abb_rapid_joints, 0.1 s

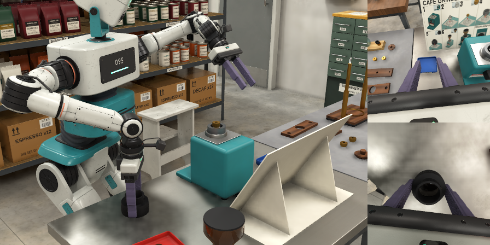R joints 107 59 -126 110 -89 68 22, 419 -310 20, 0 0 -100, 44 -90 0, 83. L joints 124 60 -109 120 74 -58 -128, 560 210 287, 72 -19 -67, -26 -97 0, 44. Torso joints 270. Base. Camera 1128 -1237 729, -47 81 -36, 87 50 -1
T_ROB_R: MoveAbsJ [107.1,59.5,-125.8,110.0,-88.9,67.6,21.6], vmax, fine, tool0;
T_ROB_R: g_MoveTo 82.8;
T_ROB_L: MoveAbsJ [124.1,60.3,-108.9,119.5,73.8,-57.6,-128.0], vmax, fine, tool0;
T_ROB_L: g_MoveTo 43.5;
Set_torso [269.7];
Set_base [0.0,0.0,0.0];

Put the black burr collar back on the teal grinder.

T_ROB_R: MoveAbsJ [107.5,59.6,-125.7,110.1,-88.6,68.0,21.5], vmax, fine, tool0;
T_ROB_R: g_MoveTo 73.1;
Set_base [-0.1,0.0,0.0];
